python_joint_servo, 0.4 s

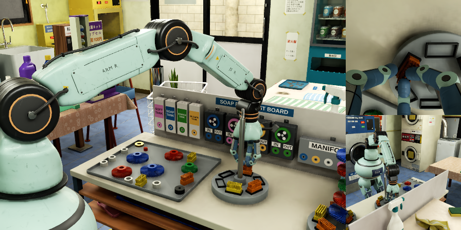R joints 22 61 59 3 54 148, 586 -251 819, -1 0 -100, -99 -14 1, 12, tips 0 -18 147, 9 7 144, -10 7 144. Torso joints 290. Base. Camera -434 -653 1359, 78 53 -33, 56 -83 -2
arm.servo_j([0.390, 1.065, 1.035, 0.055, 0.938, 2.582])
arm.gripper.move(0.012)
arm.move_thumb(0.000, -0.018, 0.147)
arm.move_index(0.009, 0.007, 0.144)
arm.move_middle(-0.010, 0.007, 0.144)
torso.move(0.290)
base.move(0.000, 0.000, 0.000)

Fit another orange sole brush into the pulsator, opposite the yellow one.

arm.servo_j([0.391, 1.038, 1.051, 0.056, 0.952, 2.580])
arm.gripper.move(0.038)
arm.move_thumb(0.000, -0.020, 0.147)
arm.move_index(0.028, 0.014, 0.150)
arm.move_middle(-0.027, 0.014, 0.150)
